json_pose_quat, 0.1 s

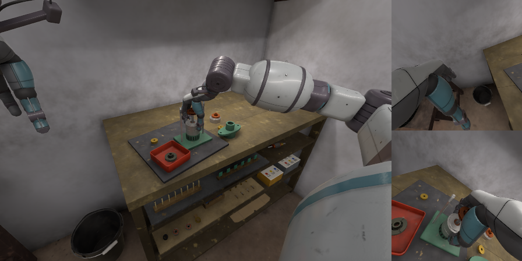R 623 -555 101, 2 0 -100, 96 -28 2, 55, tips 22 19 153, 35 96 155, 8 93 154. L 721 -109 282, 0 0 -100, -100 0 0, 119, tips 22 14 152, 30 -130 154, 6 -130 154. Camera 233 -71 449, 52 -67 -53, -79 -61 0
{"right": {"position": [0.623, -0.555, 0.101], "rotation": [0.008, 0.801, 0.598, 0.008], "gripper": 0.055, "thumb": [0.022, 0.019, 0.153], "index": [0.035, 0.096, 0.155], "middle": [0.008, 0.093, 0.154]}, "left": {"position": [0.721, -0.109, 0.282], "rotation": [0.000, -0.707, 0.707, 0.000], "gripper": 0.119, "thumb": [0.022, 0.014, 0.152], "index": [0.030, -0.130, 0.154], "middle": [0.006, -0.130, 0.154]}}

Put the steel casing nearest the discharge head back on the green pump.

{"right": {"position": [0.623, -0.555, 0.106], "gripper": 0.068, "thumb": [0.022, 0.012, 0.153], "index": [0.034, 0.104, 0.155], "middle": [0.009, 0.102, 0.154]}}
